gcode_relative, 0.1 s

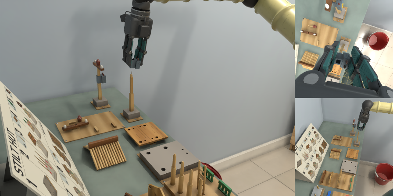R 758 -260 225, 16 0 -99, -69 -72 -11, 32. Camera 436 654 519, 25 -87 -42, -96 -29 2

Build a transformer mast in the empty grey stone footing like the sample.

G91 G1 X0.1 Y-0.2 Z-5.1 A0.0 B0.0 C0.0 S0.0
